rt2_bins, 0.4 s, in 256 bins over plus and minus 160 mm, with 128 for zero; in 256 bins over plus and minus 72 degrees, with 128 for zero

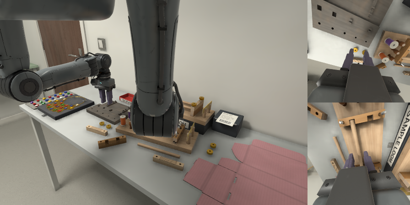R 399 -13 95, 0 0 -100, 98 19 0, 32. L 362 292 124, 0 0 -100, 19 -98 0, 32. Base. Camera -167 -400 503, 73 53 -42, 59 -81 1

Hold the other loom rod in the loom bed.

0 128 128 126 128 128 128 169 128 128 128 128 128 128 169 128 128 128
